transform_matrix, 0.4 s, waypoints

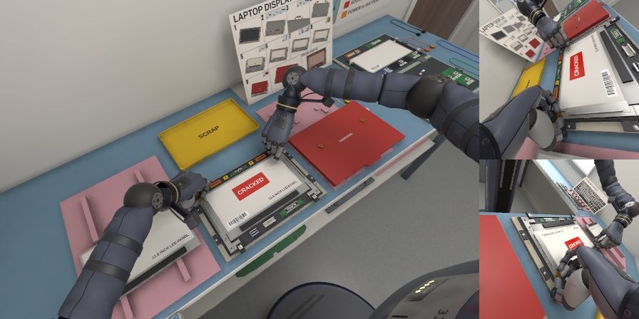R 544 -158 3, -3 5 -100, -47 88 5, 5, tips 18 32 107, 20 60 108, 7 44 67, -10 41 60, -22 40 55. L 554 121 1, 3 -4 -100, -41 91 -5, 4, tips 17 -33 106, 18 -60 108, 6 -44 70, -10 -41 62, -22 -40 56. Base. Camera 216 185 634, 50 -30 -82, -57 -82 -5
right matrix: -0.882 -0.470 -0.025 0.544 -0.471 0.881 0.046 -0.158 0.000 0.053 -0.999 0.003; gripper: 0.005; thumb: 0.018 0.032 0.107; index: 0.020 0.060 0.108; middle: 0.007 0.044 0.067; ring: -0.010 0.041 0.060; little: -0.022 0.040 0.055
left matrix: -0.913 -0.406 0.026 0.554 -0.407 0.912 -0.043 0.121 -0.006 -0.050 -0.999 0.001; gripper: 0.004; thumb: 0.017 -0.033 0.106; index: 0.018 -0.060 0.108; middle: 0.006 -0.044 0.070; ring: -0.010 -0.041 0.062; little: -0.022 -0.040 0.056
base: 0.000 0.000 0.000

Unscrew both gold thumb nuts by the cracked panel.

right matrix: -0.981 0.193 0.013 0.546 0.193 0.979 0.059 -0.160 -0.001 0.061 -0.998 0.003; gripper: 0.006; index: 0.018 0.061 0.108; middle: 0.007 0.044 0.073; ring: -0.010 0.040 0.065; little: -0.022 0.040 0.057
left matrix: -0.966 0.258 -0.015 0.554 0.259 0.964 -0.055 0.118 0.000 -0.057 -0.998 0.003; gripper: 0.005; index: 0.018 -0.061 0.108; middle: 0.006 -0.044 0.074; ring: -0.010 -0.041 0.066; little: -0.021 -0.040 0.057
base: 0.000 0.000 -0.001
